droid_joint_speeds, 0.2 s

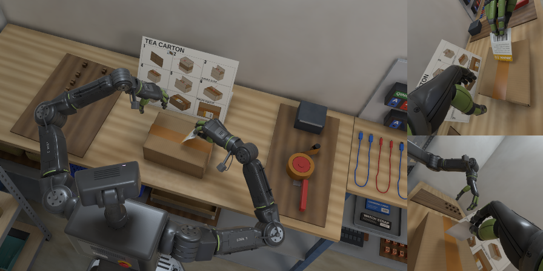R joints 53 57 -32 112 114 -47 -29, 466 -127 222, 27 62 -74, 29 68 68, 0, tips 15 40 124, 24 52 125, 6 53 125, -10 42 56, -22 41 51. L joints 99 34 -71 90 94 -78 6, 513 72 219, -1 1 -100, -61 79 1, 72, tips 15 -3 125, 21 -90 126, 4 -90 125, -12 -91 121, -27 -93 108. Torso joints 305. Base. Camera -359 -306 1582, 51 10 -85, 30 -95 7

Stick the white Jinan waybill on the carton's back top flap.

[0.26, -0.50, -0.21, -0.02, 0.03, -0.29, -0.03, 1.00, 0.000, 0.000, 0.000, 0.000, 0.000, 0.000, 0.000, 0.000, 0.000, 0.000, 0.000, 0.000, 0.000, 0.000, 0.000, 0.00, 0.00, 0.00, 0.00, 0.00, 0.00, 0.00, 0.25, 0.000, 0.000, 0.000, 0.000, 0.000, 0.000, 0.000, 0.000, 0.000, 0.000, 0.000, 0.000, 0.000, 0.000, 0.000, -0.001, 0.000, 0.000, 0.00]
